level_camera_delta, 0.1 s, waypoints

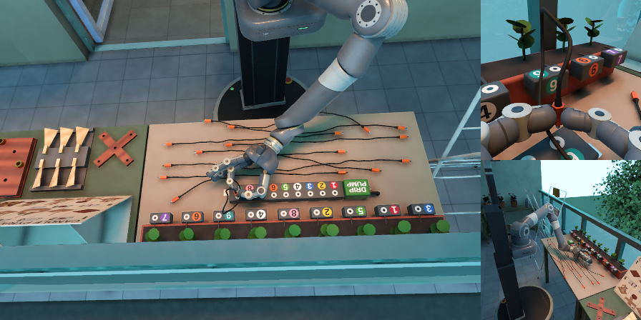R -74 933 316, -63 17 -75, -76 0 65, 4, tips 0 -17 159, 30 94 176, 0 10 160, -30 94 177. Base. Camera 1009, -6 91 41, 100 7 0

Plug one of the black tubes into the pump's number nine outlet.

R500501500500500500496t500510493i500499501m500488493r500499501 B500500499
